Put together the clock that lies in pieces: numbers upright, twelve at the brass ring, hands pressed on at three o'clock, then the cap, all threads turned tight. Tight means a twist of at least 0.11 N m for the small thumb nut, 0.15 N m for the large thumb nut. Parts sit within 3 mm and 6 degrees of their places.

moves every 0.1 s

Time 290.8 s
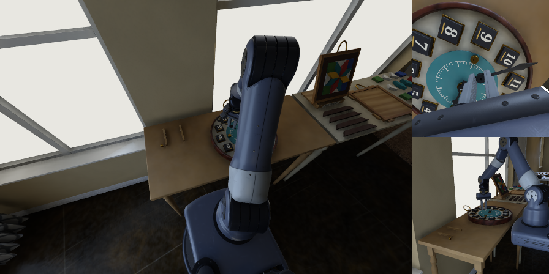C554 R537663386499600500420500560018e531543328

R544504500500549499500
R534505499500538499500
R523504499500526500500
R511502500500513500500
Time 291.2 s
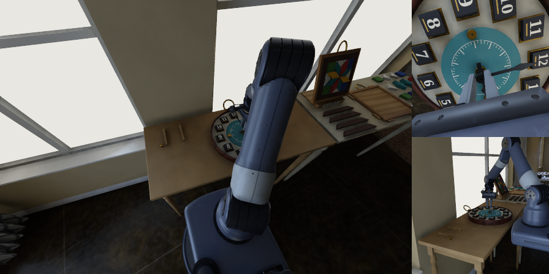C554 R552664386500600500466500594018e539544329

hold
R500501500
hold
R500501499500500500500
hold
R499503500
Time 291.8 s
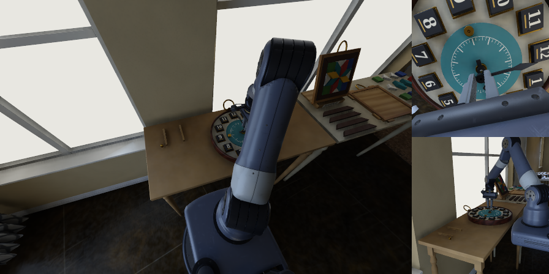C554 R553664386500600500469500595018e539544329

R499506500
R499509500
R500510500
R500509500
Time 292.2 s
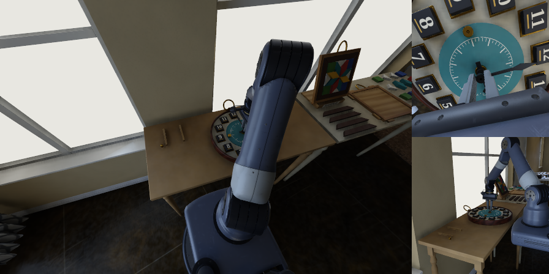C554 R553667386500600500469500595018e540546331

R500508500
R500506500
hold
hold
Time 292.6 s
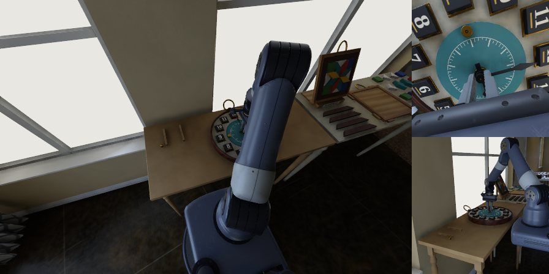C554 R553670386500600500469500595018e540547333

hold
hold
R500501499
R499501499
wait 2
R500502499
R500503499
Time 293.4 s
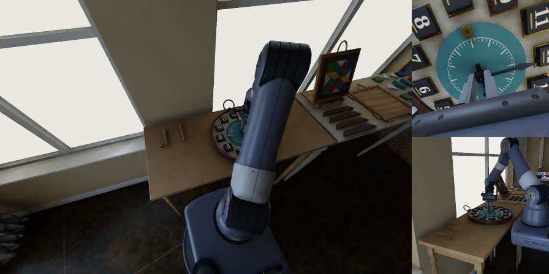C554 R552670386500600500469500595018e540547332

R500505499
R500505499
R500507499
R500509499
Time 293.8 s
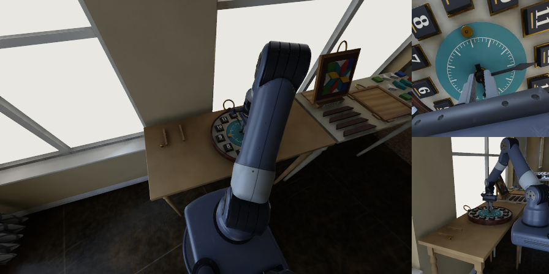C554 R553670386500600501469499595018e540547333

R500510499
R499510499
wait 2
R499508499
R499505499
R499503499
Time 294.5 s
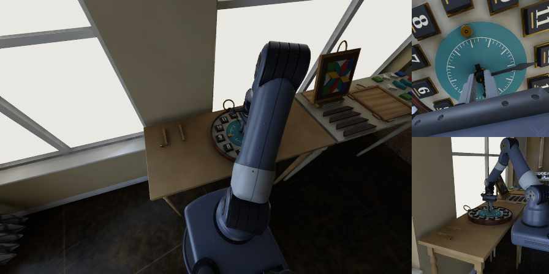C554 R552670386500600500469500595018e540547333

R499500499
hold
hold
R500501500500500500500
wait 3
R500501500500500500510
hold
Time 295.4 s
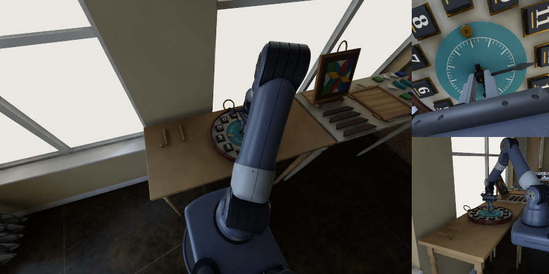C554 R552670386501600500469500595018e540547333

hold
hold
hold
hold
R500495499
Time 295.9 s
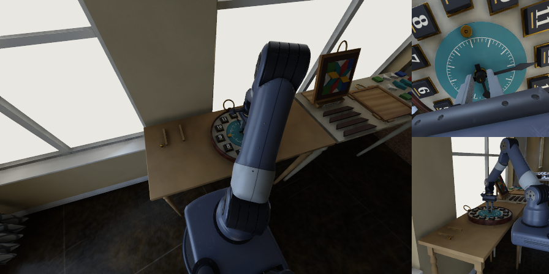C554 R552670386500600500469500595028e540547333

R498489498
R489485497
R478486497500499501500
R463493495500498500500
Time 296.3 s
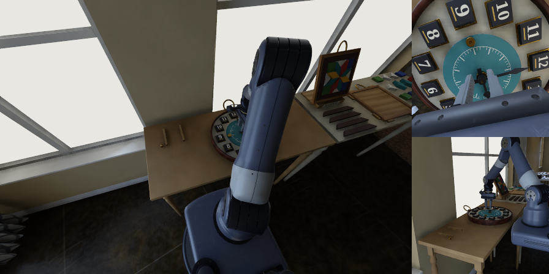C554 R546664385500600500468500595028e537544329

R449501492500498500500
R442505491500497500500
R440507490499497500503
R441508490500497501500
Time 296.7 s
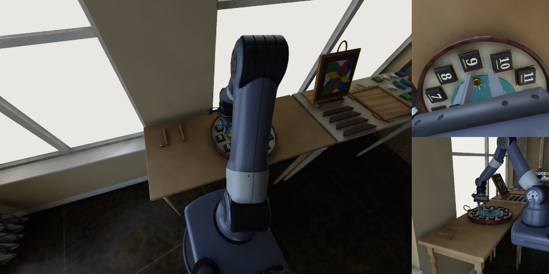C554 R520666381501600500464500593031e525542328

R440508490500497501500
R441507491500498501500
R440508491500498501500
R442508490500497501500
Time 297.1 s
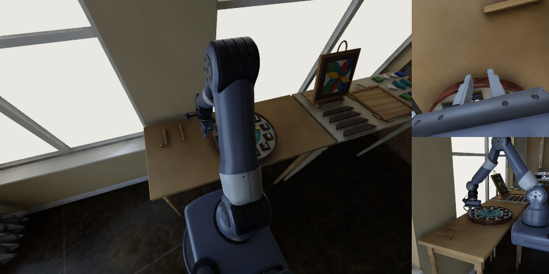C554 R498668378500600500461500592031e511543327

R440508490500497500500
R441507491500497500500
R441507491500497501500
R441507491500497501500
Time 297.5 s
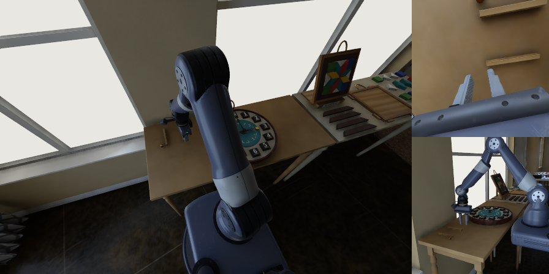C554 R468672373501600500457500590031e497547327

R442507491499497501500
R442508491499497501500
R444507491500498501500
R456506493
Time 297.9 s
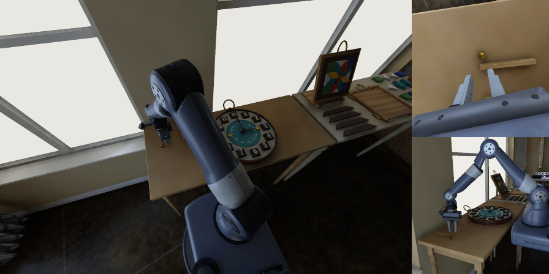C554 R444675369501600500453500588031e483554325

R472504496500499501500
R486502498
R496501499500499500500
hold
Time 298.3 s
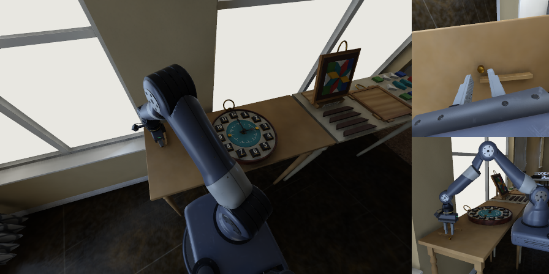C554 R438675368501600500452500588031e479557325

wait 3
R501500500
hold
hold
R501501500
hold
hold
